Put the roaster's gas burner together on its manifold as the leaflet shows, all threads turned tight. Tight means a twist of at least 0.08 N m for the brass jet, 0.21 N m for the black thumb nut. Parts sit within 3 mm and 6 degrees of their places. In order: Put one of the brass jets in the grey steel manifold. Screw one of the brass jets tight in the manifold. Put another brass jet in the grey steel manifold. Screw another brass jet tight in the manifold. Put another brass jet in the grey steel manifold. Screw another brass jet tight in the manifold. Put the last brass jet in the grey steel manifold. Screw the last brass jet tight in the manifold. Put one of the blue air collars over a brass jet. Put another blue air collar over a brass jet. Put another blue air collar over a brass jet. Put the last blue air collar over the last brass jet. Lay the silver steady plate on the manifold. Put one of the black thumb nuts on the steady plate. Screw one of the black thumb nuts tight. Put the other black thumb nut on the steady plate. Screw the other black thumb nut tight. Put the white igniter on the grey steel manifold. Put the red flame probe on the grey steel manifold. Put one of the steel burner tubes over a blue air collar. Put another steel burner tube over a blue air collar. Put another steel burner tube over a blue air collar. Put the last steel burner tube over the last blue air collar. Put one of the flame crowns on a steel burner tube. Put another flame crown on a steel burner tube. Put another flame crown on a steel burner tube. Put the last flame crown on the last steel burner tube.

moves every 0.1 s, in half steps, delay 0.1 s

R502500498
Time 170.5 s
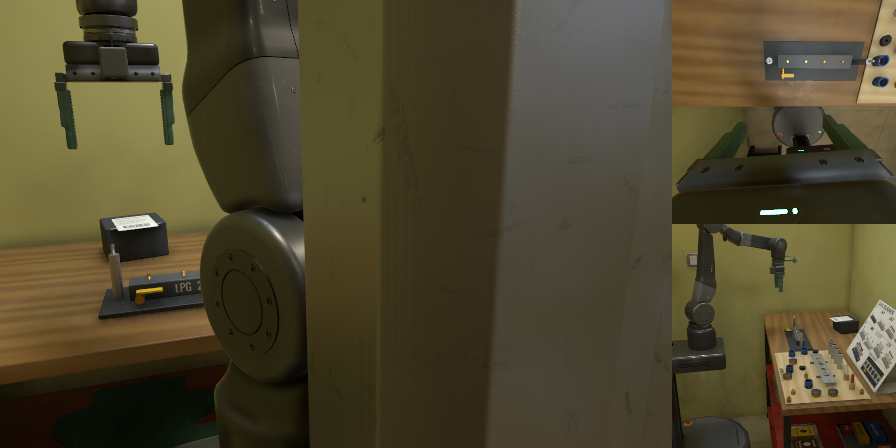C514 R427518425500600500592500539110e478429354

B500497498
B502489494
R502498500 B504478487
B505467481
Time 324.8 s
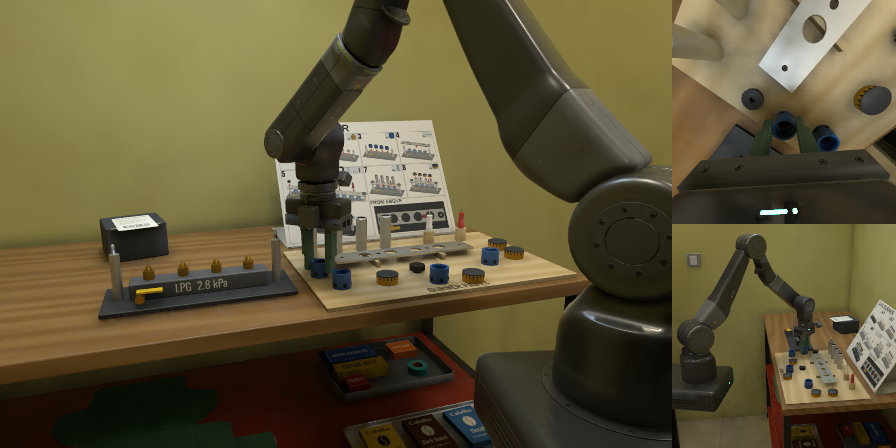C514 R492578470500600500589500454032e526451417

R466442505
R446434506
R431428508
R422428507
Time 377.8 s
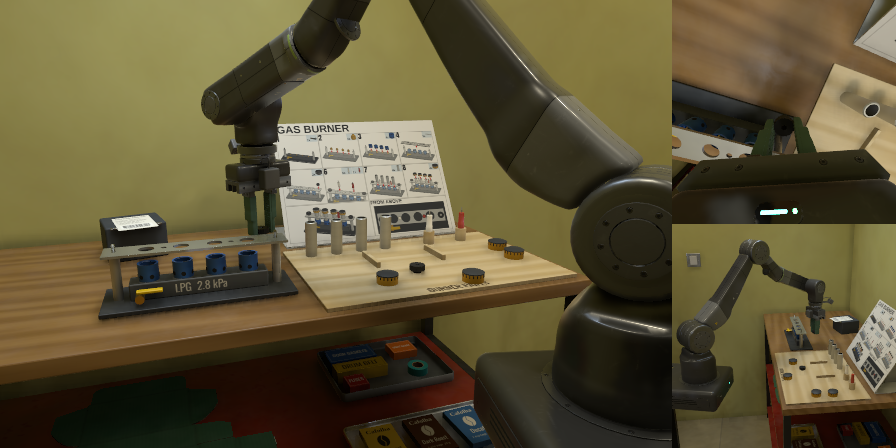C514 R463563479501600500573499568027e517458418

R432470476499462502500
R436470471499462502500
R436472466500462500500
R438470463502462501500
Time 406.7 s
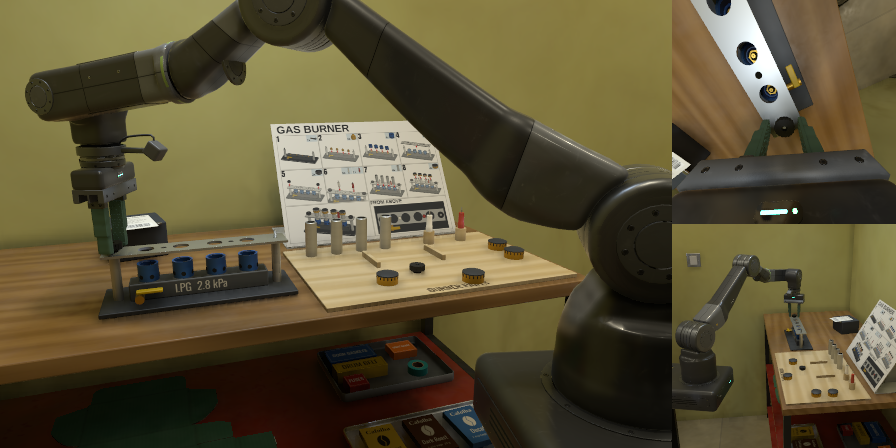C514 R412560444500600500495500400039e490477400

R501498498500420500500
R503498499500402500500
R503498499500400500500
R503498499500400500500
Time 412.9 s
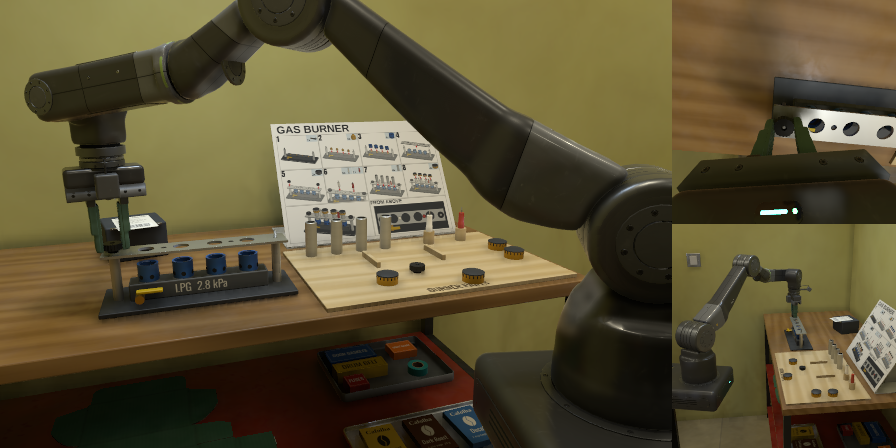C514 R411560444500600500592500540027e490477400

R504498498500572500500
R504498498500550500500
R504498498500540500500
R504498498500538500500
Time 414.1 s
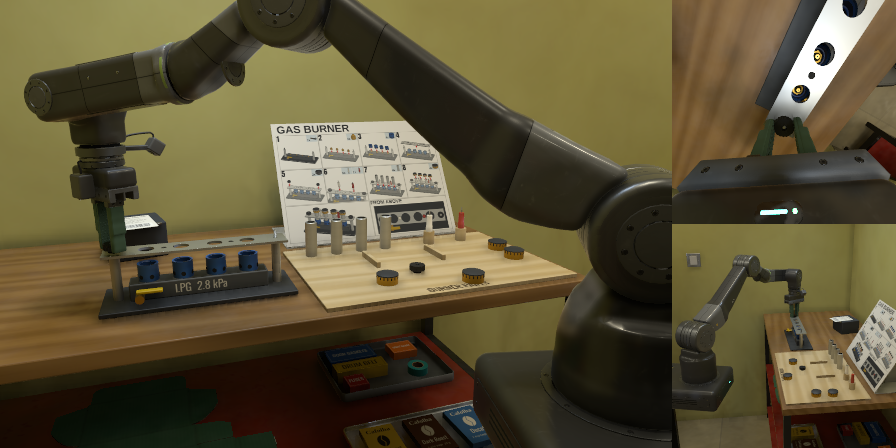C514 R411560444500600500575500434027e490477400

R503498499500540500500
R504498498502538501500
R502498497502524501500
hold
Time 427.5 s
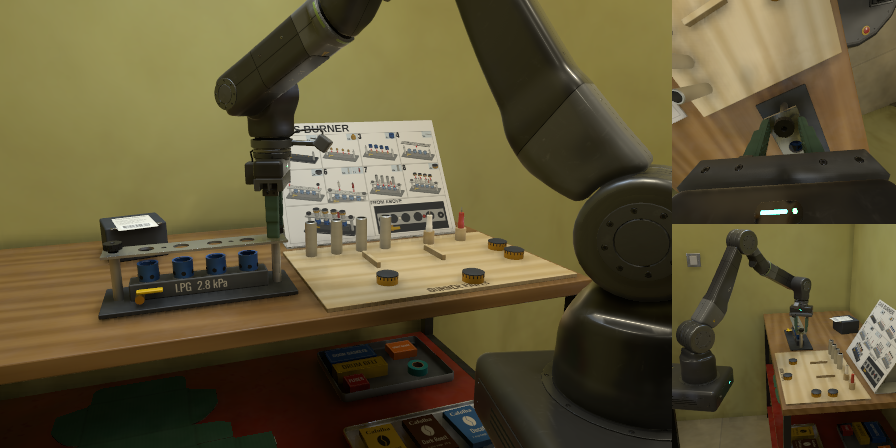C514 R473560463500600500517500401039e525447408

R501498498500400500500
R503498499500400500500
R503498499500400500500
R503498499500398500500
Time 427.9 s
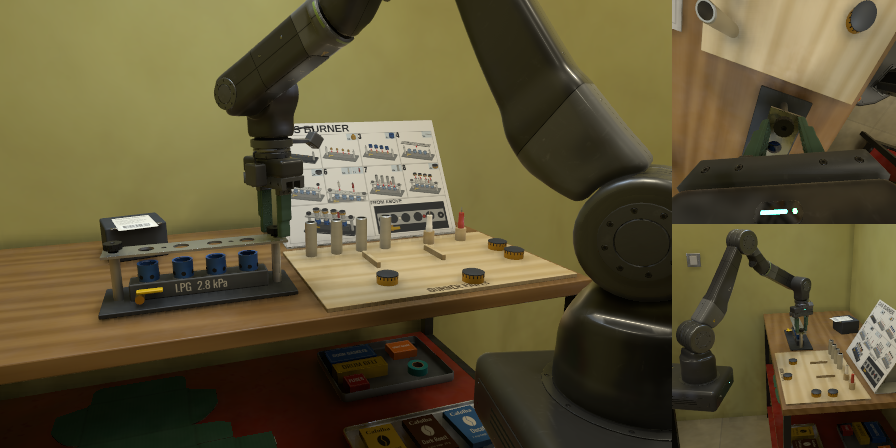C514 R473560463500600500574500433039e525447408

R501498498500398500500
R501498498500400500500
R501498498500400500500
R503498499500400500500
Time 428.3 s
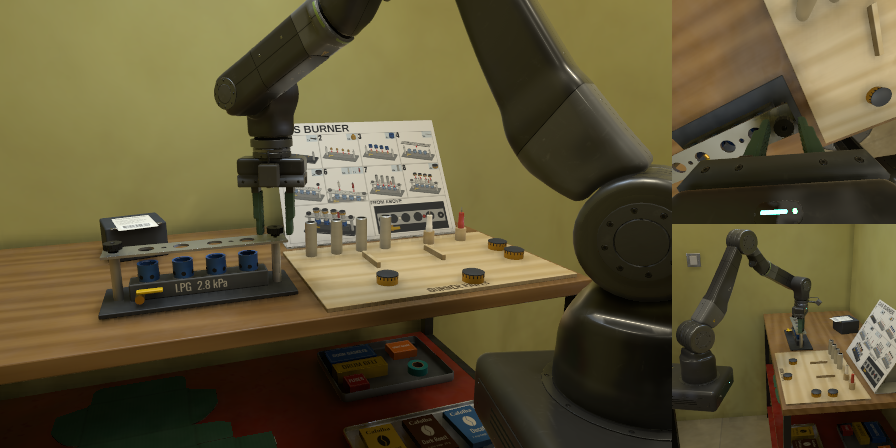C514 R473560463500600500599500513039e525447408

R503498499500400500500
R501498498500400500500
R501500498500400500500
R501500498500400500500
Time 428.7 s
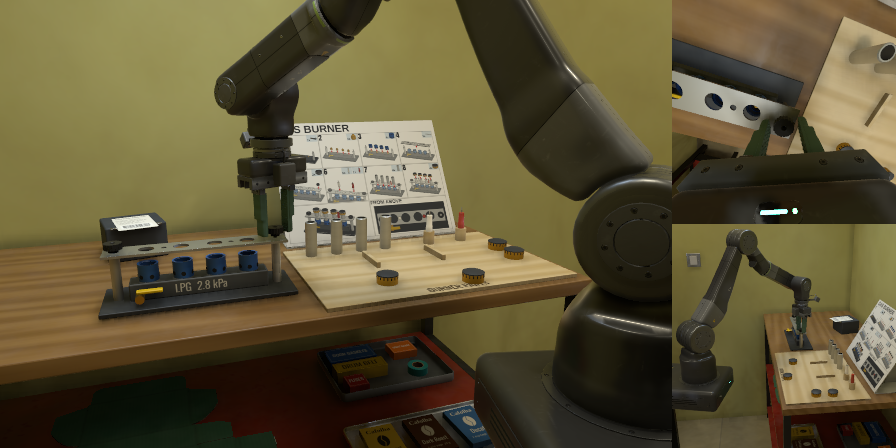C514 R473560463500600500569500572039e525447408

R503498499500400500500
R503498499500398500500
R503498499500398500500
R501498498500400500500
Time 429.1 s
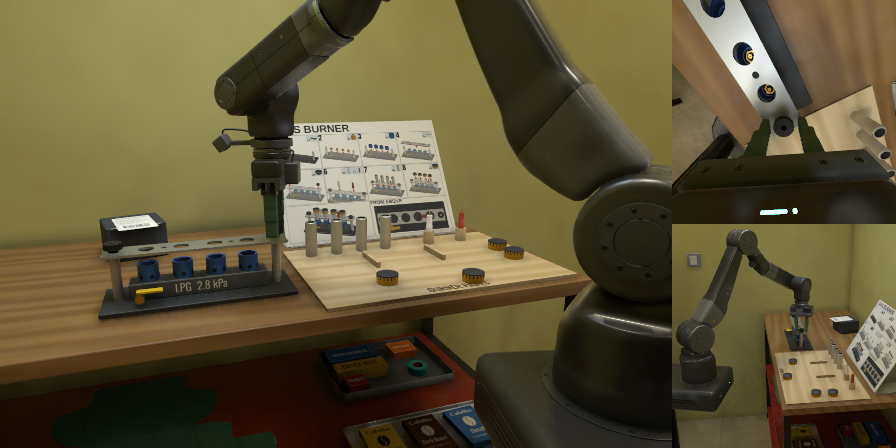C514 R473560463500600500499500600039e525448408

R501498498500400500500
R502498497502400501500
R503498499502400501500
R503498499500400500500
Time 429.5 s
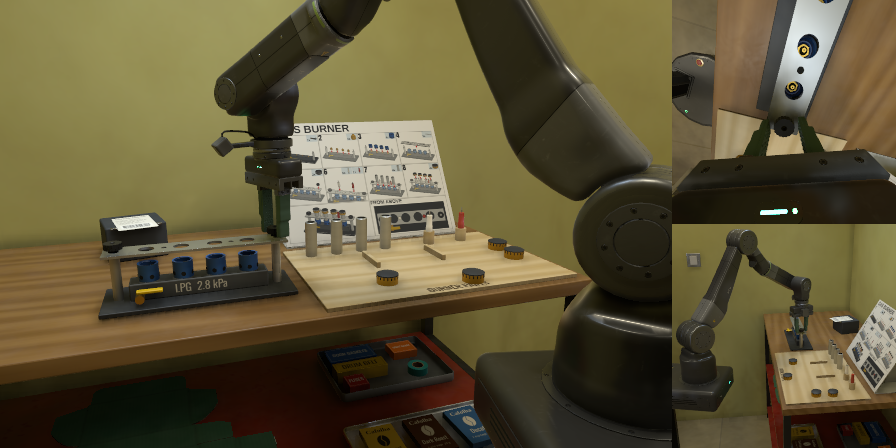C514 R473560463500600500430500572039e525447408

R501498498500400500500
R501498498500400500500
R503498499500400500500
R503498499500400500500
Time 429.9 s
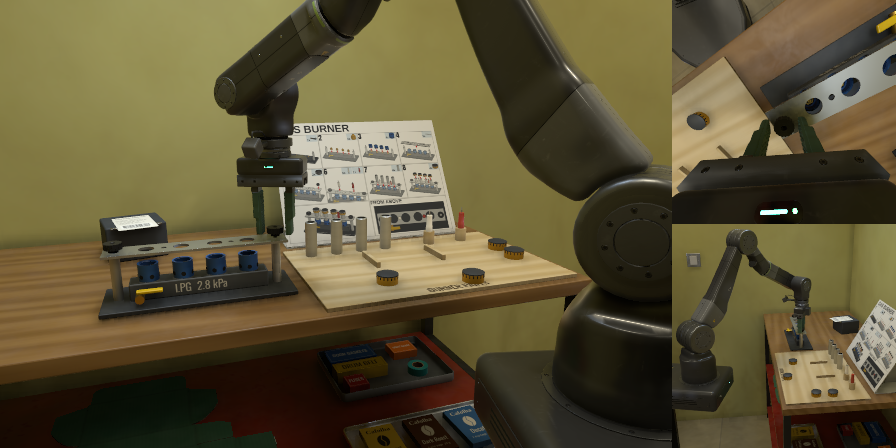C514 R473560463500600500400500494039e525448408

R501498498500398500500
R501498498500406500500
R501498498499442502500
hold
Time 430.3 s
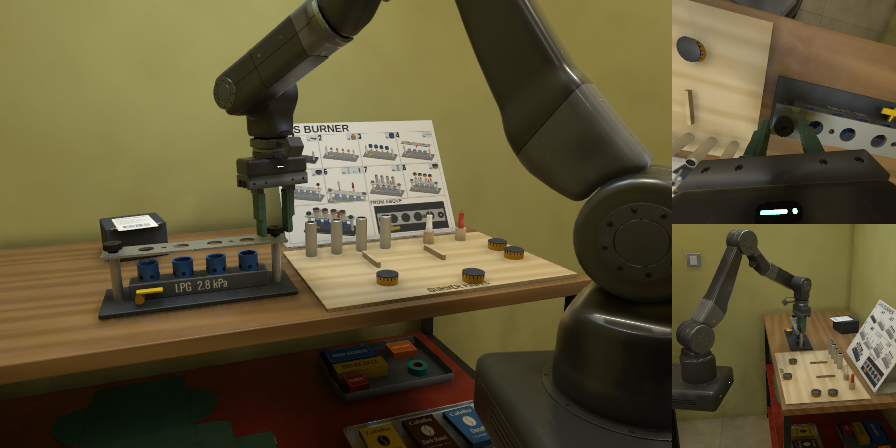C514 R473560463500600500422500438039e525448408

R503498499502498501500
R503498499502500501479
R502498497500500500500
hold
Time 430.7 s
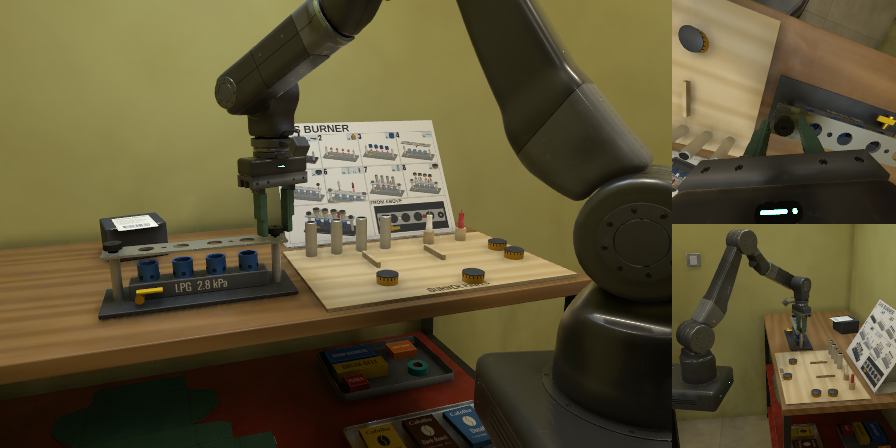C514 R473560463500600500424500435039e525447408

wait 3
R503500499500500500491
hold
hold
R503500499500542500500
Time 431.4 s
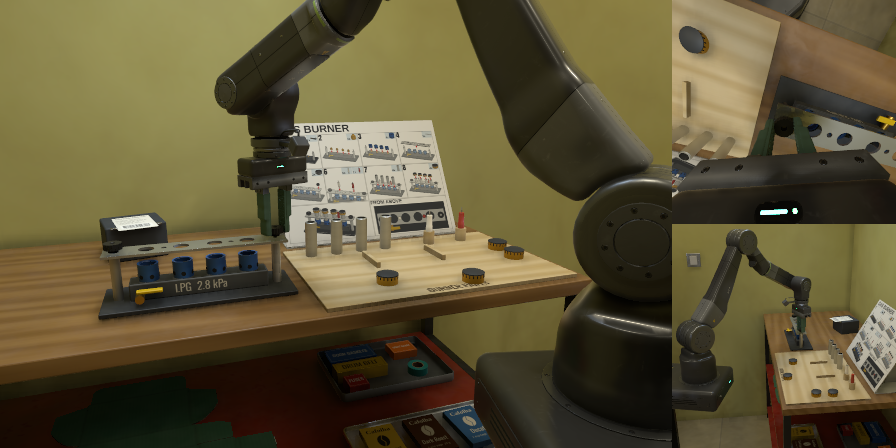C514 R473560463500600500424500435026e525447408

R503500499500586500500
R503500499500600500500
R503500499500600500500
R503500499500600500500
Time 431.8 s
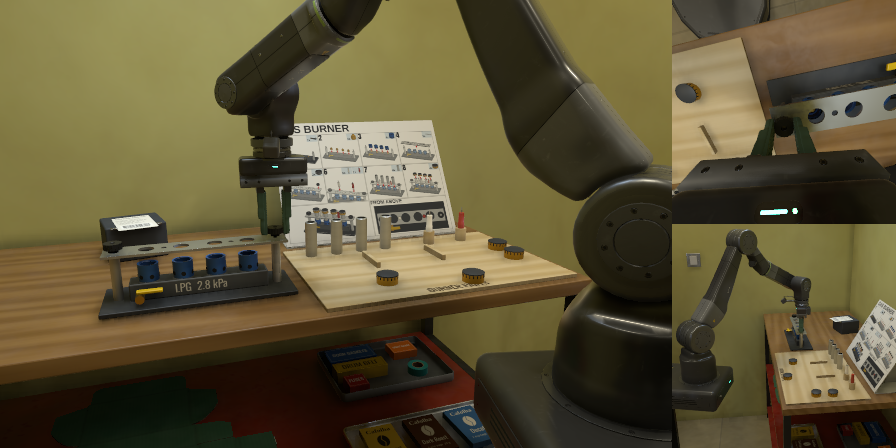C514 R473560463500600500401500490026e525447408

R503500499500600500500
R503500499500602500500
R503500499500602500500
R503500499500600500500
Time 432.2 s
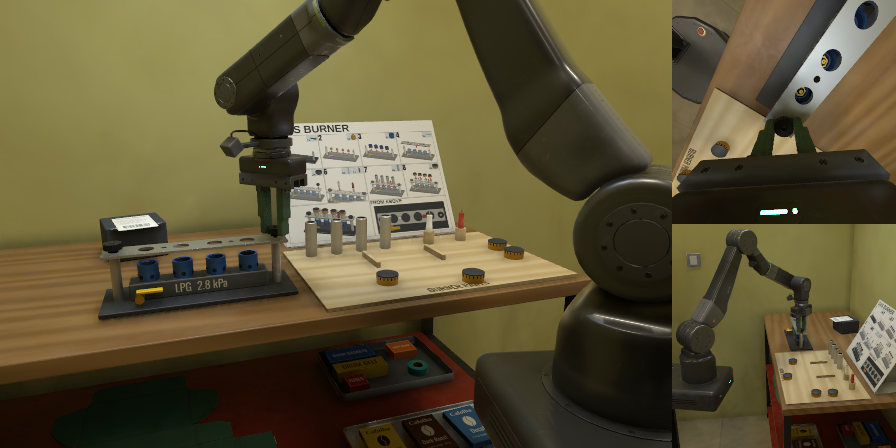C514 R473560463500600500422500562026e525447408

R503500499500600500500
R503500499500600500500
R503500499500600500500
R504500498500600500500
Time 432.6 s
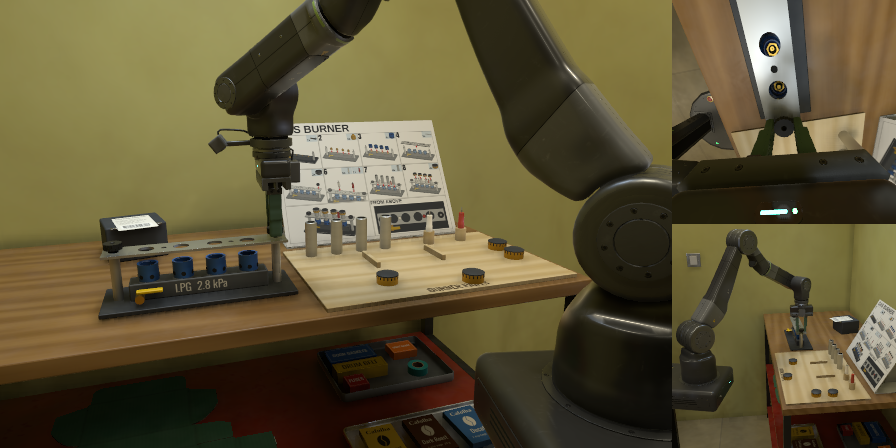C514 R473560463500600500486500599026e525447408

R504500498500602500500
R504500498500602500500
R504500498500600500500
R504500498500600500500
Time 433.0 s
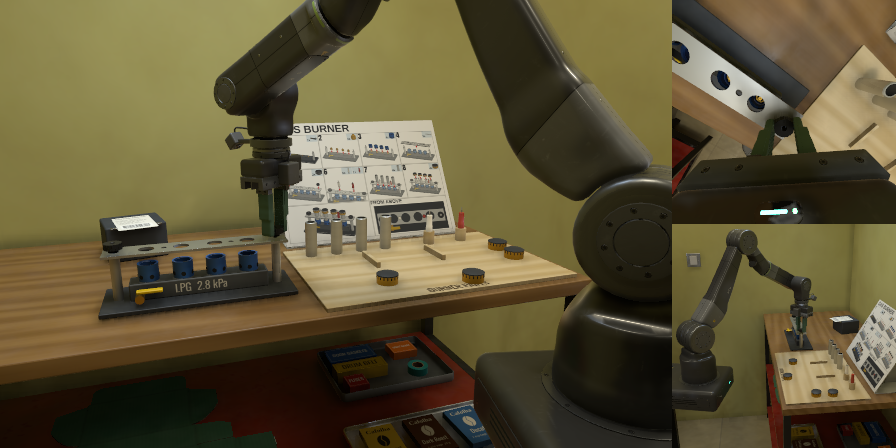C514 R473560463500600500559500581026e525447408

R504500498500600500500
R504500498500600500500
R504500498500602500500
R504500498500602500500
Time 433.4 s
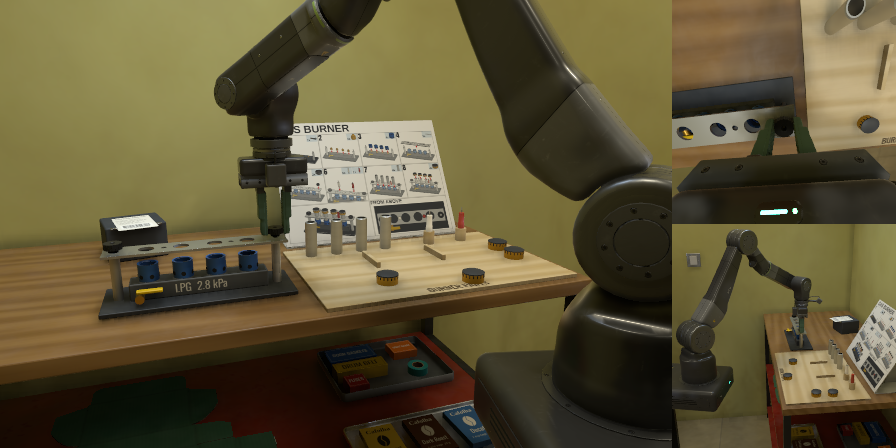C514 R473560463500600500598500517026e525447408

R502500497500600500500
R502500497500600500500
R502500497500600500500
R502500497500600500500
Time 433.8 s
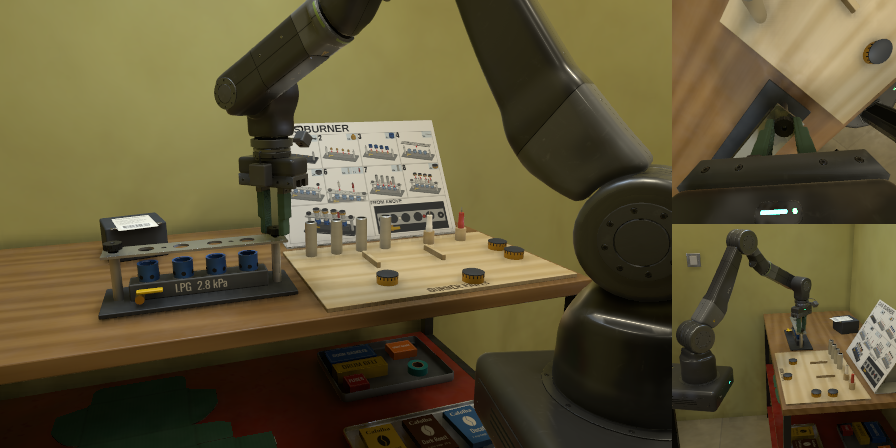C514 R473560463500600500583500444026e525447408

R502500497500600500500
R501500498500602500500
R501500498499602502500
R501500498499600502500
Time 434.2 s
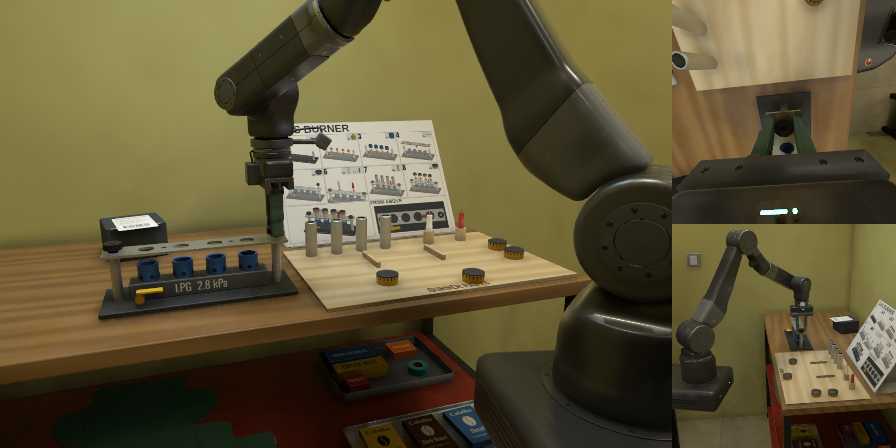C514 R473560463500600500520500402026e525447408

R501500498500592500513
R501500498500558500500
hold
R501500498499504502500
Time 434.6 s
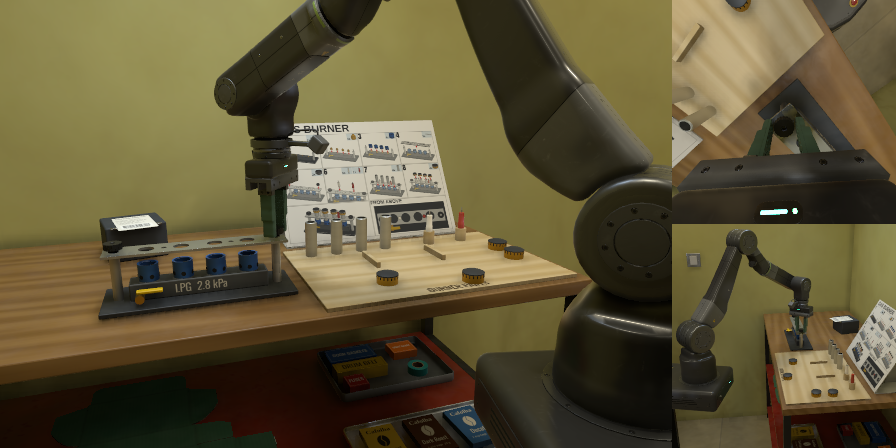C514 R473560463500600500467500406040e525447408

R503498499500494500500
R503496499500456500500
R501498498500418500500
R501498498500402500500
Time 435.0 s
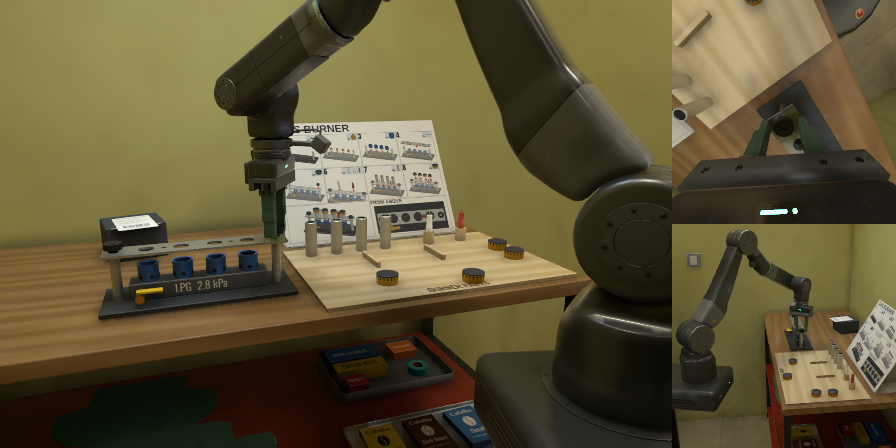C514 R473560463500600500489500401039e525448408

R503498499500400500500
R503498499500400500500
R503498499500400500500
R501498498499400502500
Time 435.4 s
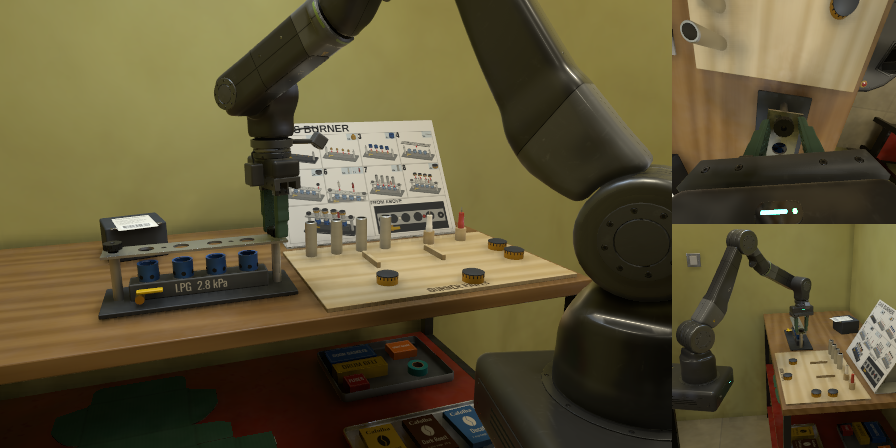C514 R473560463500600500568500426039e525448408

R501498498499400502500
R501498498500400500500
R503498499500398500500
R503500499500398500500
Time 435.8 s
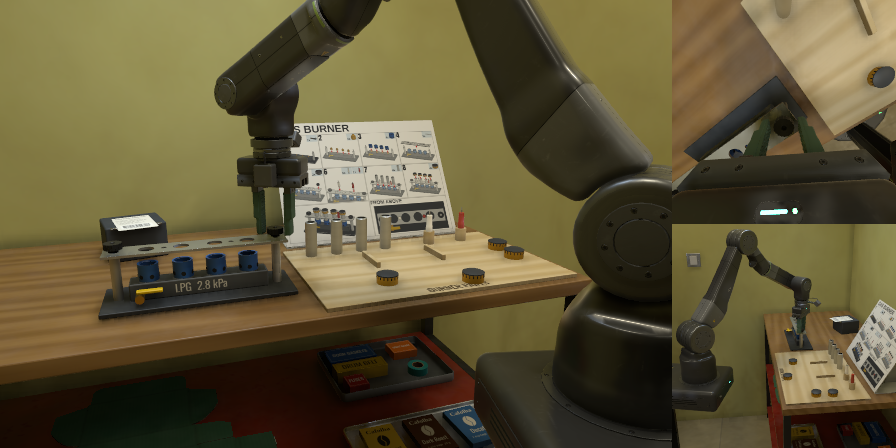C514 R473560463500600500600500494039e525448408

R503500499502400501500
R501498498502400501500
R501496498500400500500
R501498498500400500500
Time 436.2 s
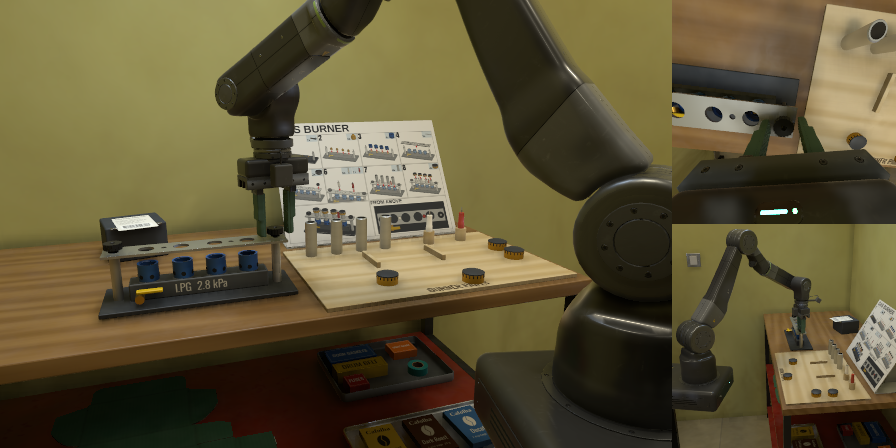C514 R473560463500600500582500558039e525447408

R503500499500400500500
R503498499500400500500
R501498498500400500500
R501498498500400500500
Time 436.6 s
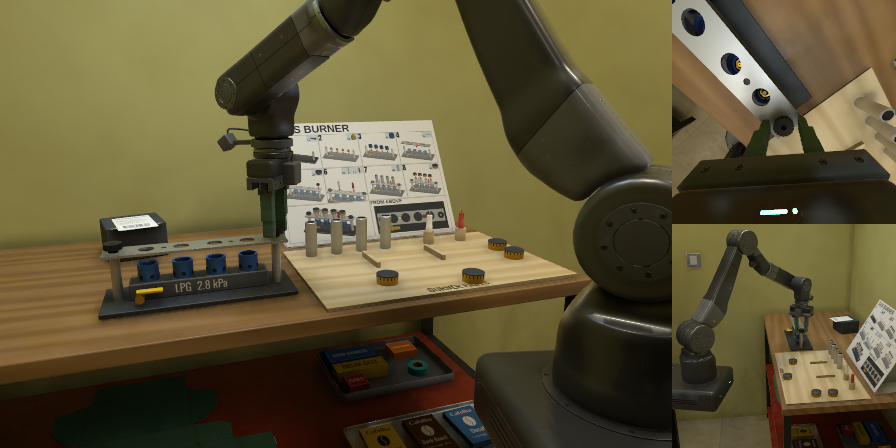C514 R473560463500600500510500600039e525448408

R501498498502398501500
R503498499502398501500
R504498498500400500500
R503500499500400500500
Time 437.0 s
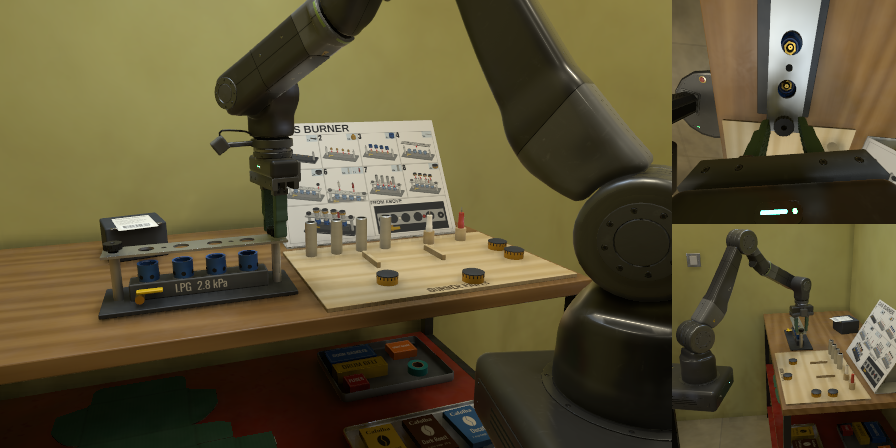C514 R473560463500600500437500578039e525447408

R501500498500400500500
R501498498500400500500
R501498498502400501500
R503498499502400501500
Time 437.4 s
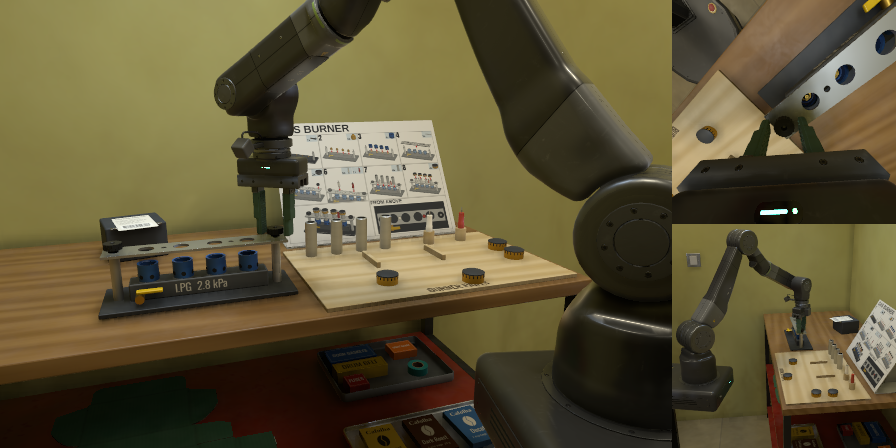C514 R473560463500600500401500513039e525448408

R503498499500400500500
R501498498500400500500
R501498498500406500500
R501498498500442500500
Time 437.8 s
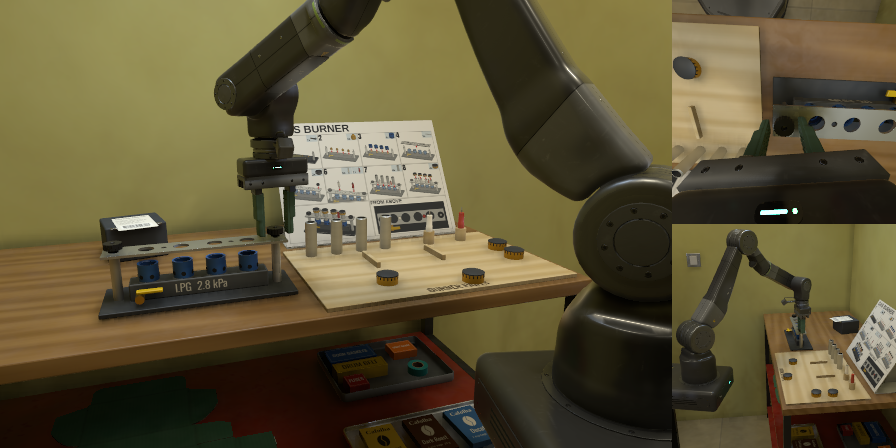C514 R473560463500600500414500449039e525448408

R503498499500480500500
hold
R503498499499500502479
hold
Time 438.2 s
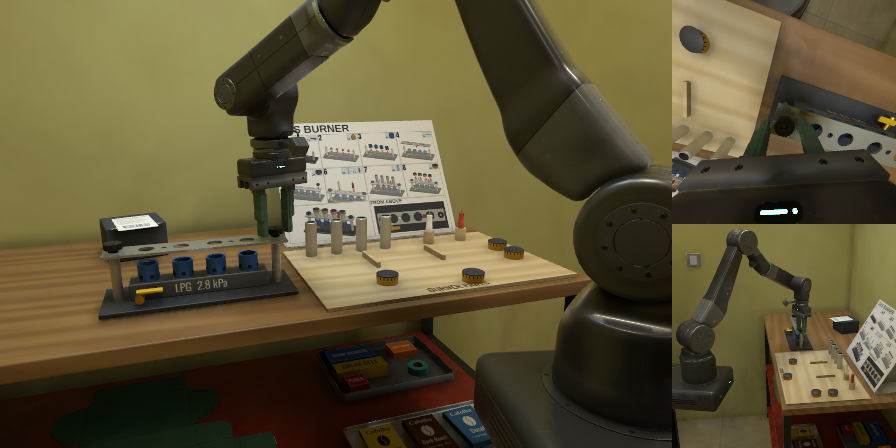C514 R473560463500600500424500435039e525448408

hold
hold
hold
hold
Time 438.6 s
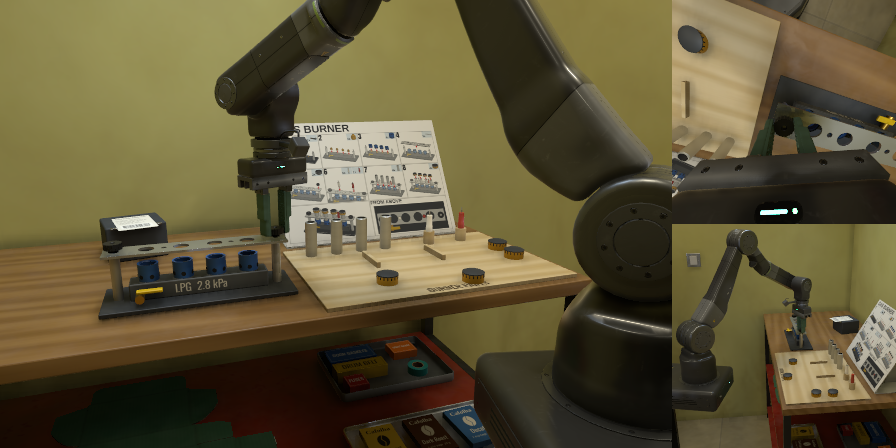C514 R473560463500600499424499435027e525448408

hold
R503498499503500499491
hold
R503498499500500500500
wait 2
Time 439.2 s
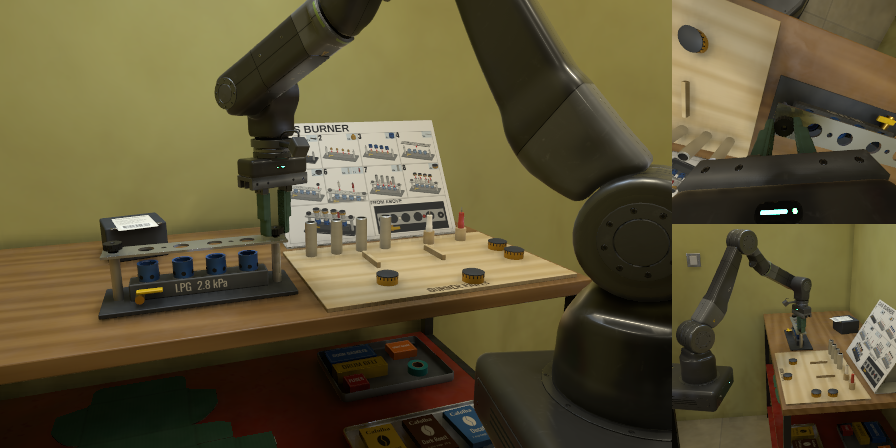C514 R473560463500600500424500435026e525447408

R503498499500544500500
R503498499500586500500
R503498499500600500500
R503498499500600500500
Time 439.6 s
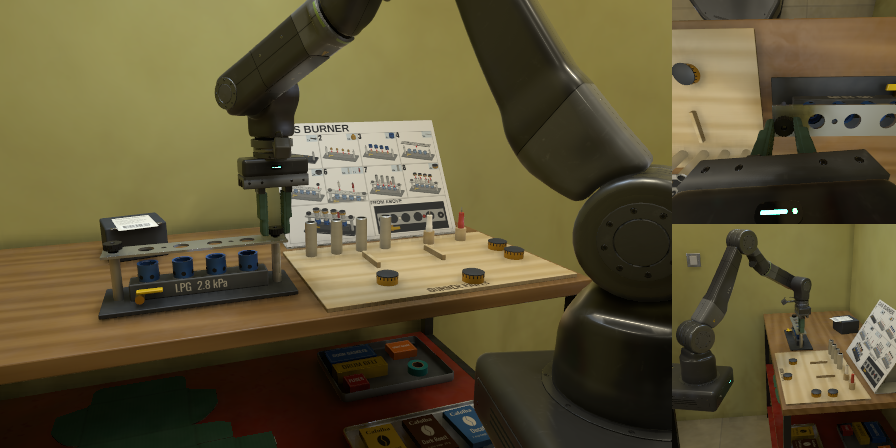C514 R473560463499600500402499481026e525447408

R503498499500600500500
R503498499500600500500
R503498499500600500500
R503498499500600500500
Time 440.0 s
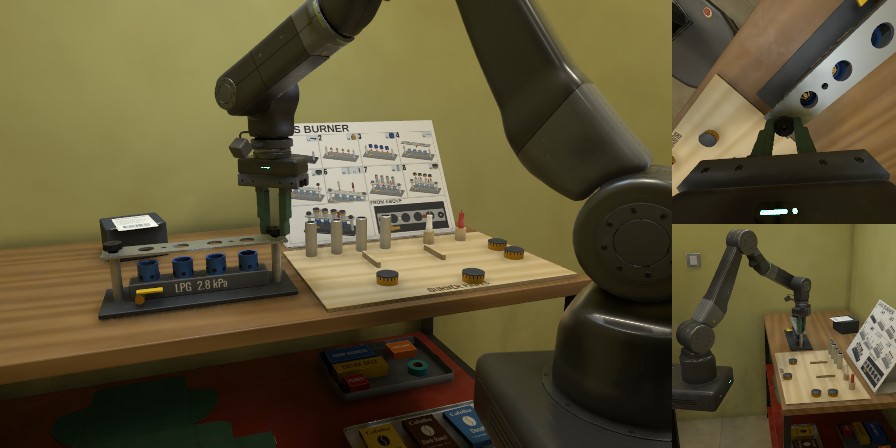C514 R473560463500600500411500545026e525447408

R503498499498600499500
R503498499498602499500
R503498499500602500500
R503498499500600500500
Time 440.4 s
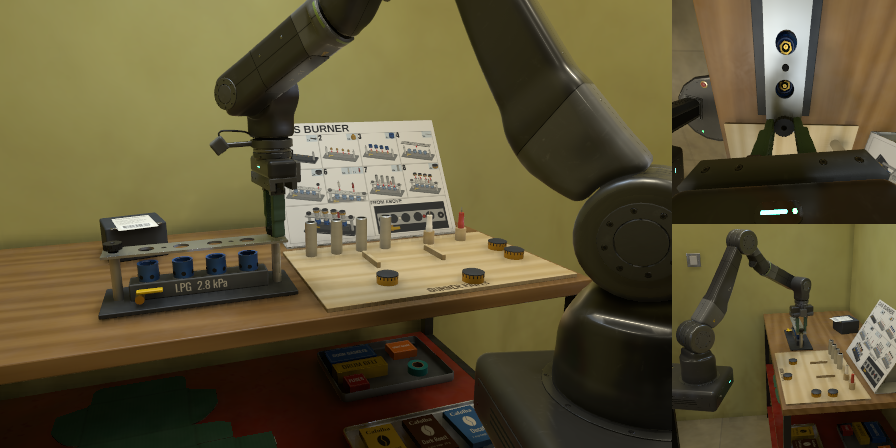C514 R473560463500600500468500595026e525447408

R503498499500600500500
R503498499500600500500
R503498499500600500500
R503498499499602502500
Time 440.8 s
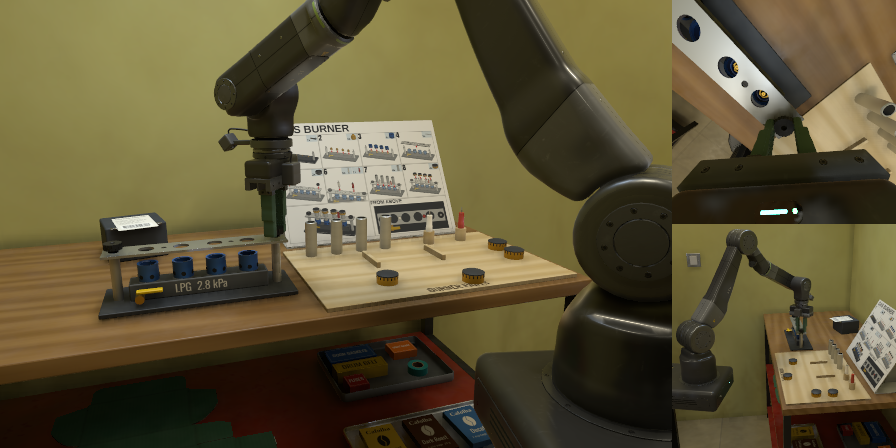C514 R473560463500600500542500591026e525447408

R503498499499602502500
R503498499500600500500
R503498499500600500500
R503498499499600502500
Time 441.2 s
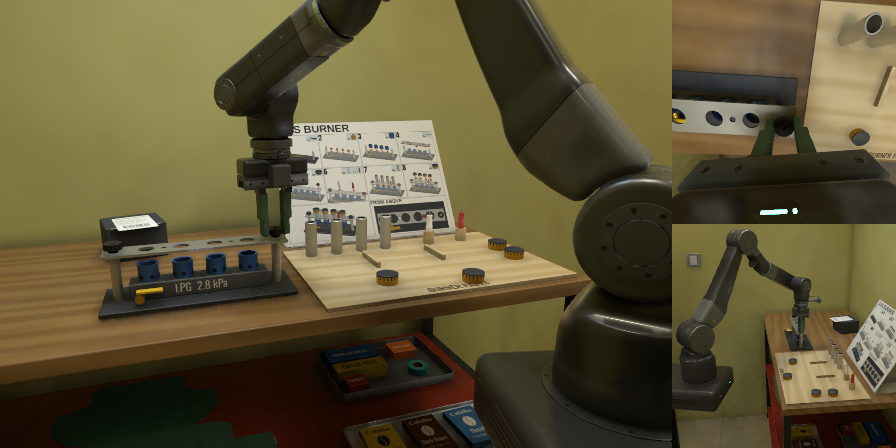C514 R473560463500600500593500536026e525448408

R503498499499600502500
R503498499500600500500
R503498499500602500500
R503498499500602500500
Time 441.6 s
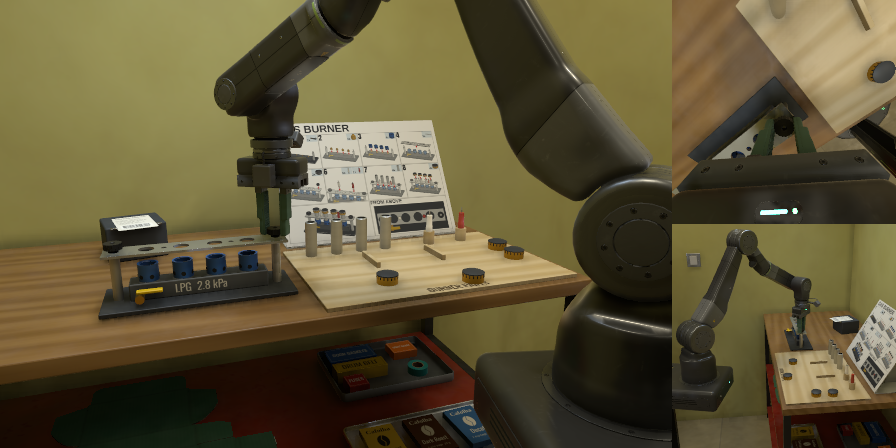C514 R473560463500600500592500461026e525448408

R503498499500600500500
R503498499500600500500
R503498499500600500500
R503498499500600500500
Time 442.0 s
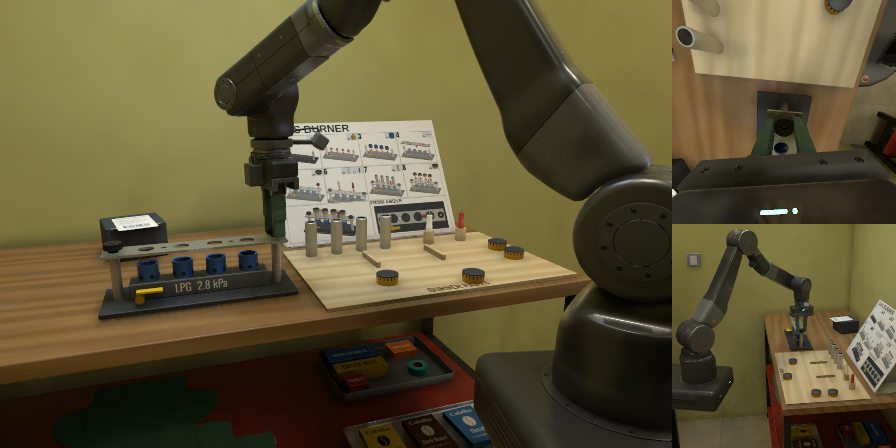C514 R473560463500600500539500408026e525448408

R503498499500600500500
R503498499500594500513
R503498499500558500500
R503498499500520500500
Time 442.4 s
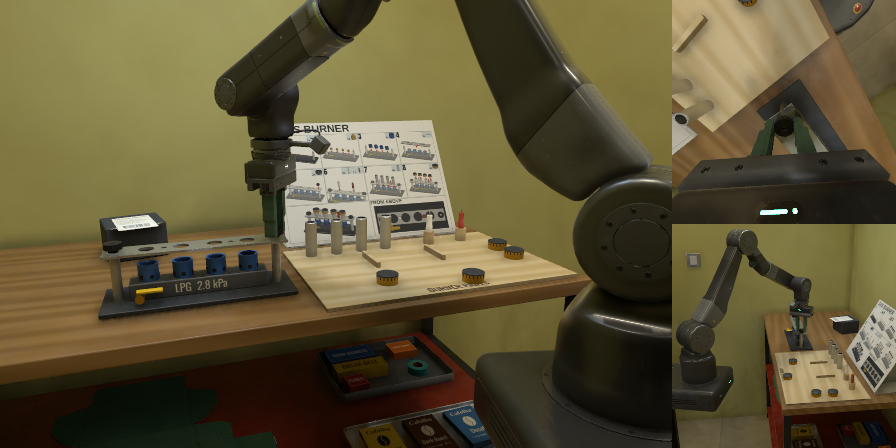C514 R473560463500600500470500405026e525448408

hold
hold
hold
R501500498500492500500
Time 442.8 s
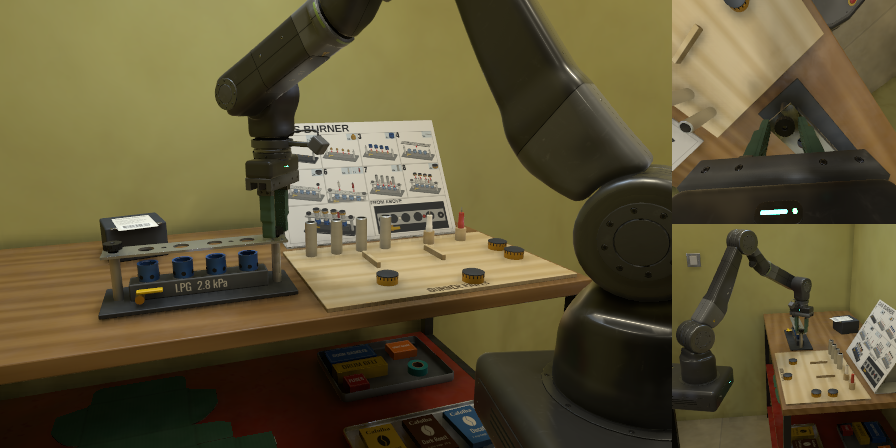C514 R473560463500600500467500406039e525448408

R502500497500458500500
R502498497500420500500
R501498498500402500500
R501498498500400500500
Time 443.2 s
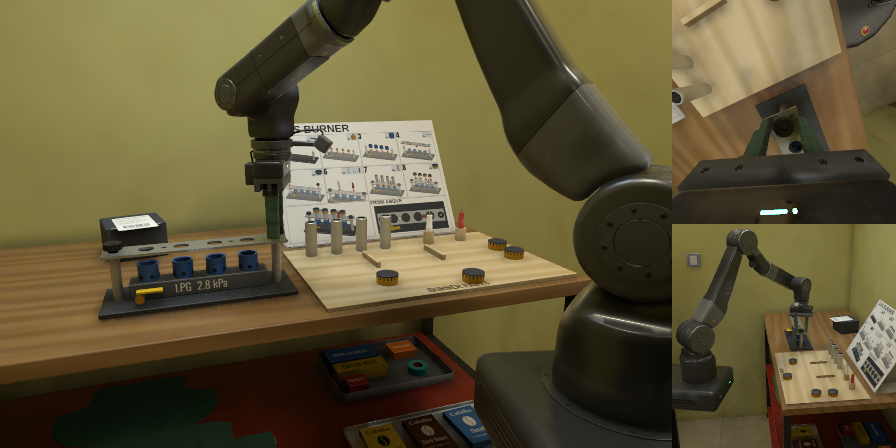C514 R473560463500600500517500401039e525448408

R501498498500400500500
R503498499500400500500
R503498499500400500500
R503498499499398502500
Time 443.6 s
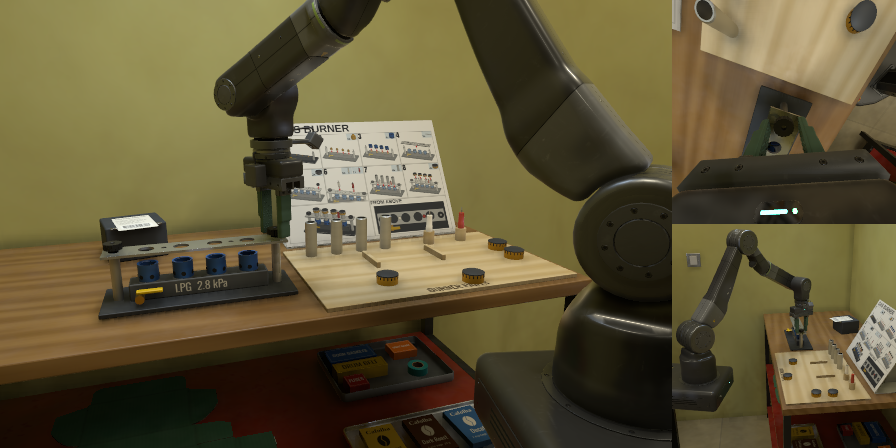C514 R473560463500600500574500433039e525448408

R501498498499398502500
R501498498500400500500
R501498498502400501500
R503498499500400500500
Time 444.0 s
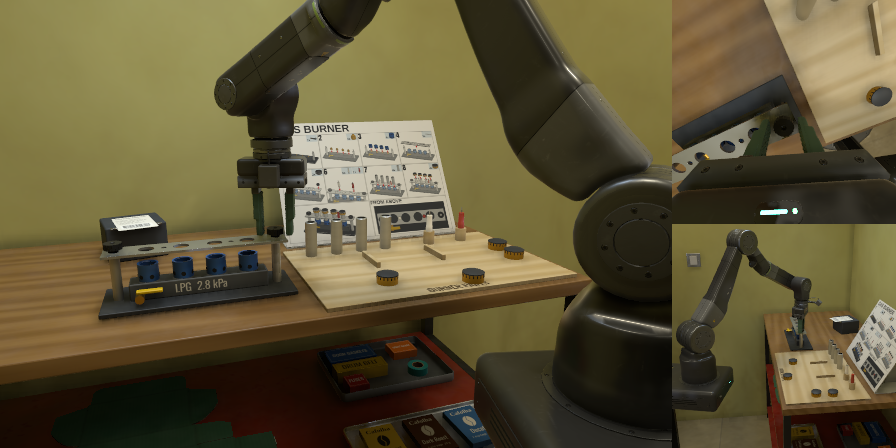C514 R473560463500600500599500513039e525447408

R503498499500400500500
R501500498500400500500
R501500498500400500500
R503498499500400500500
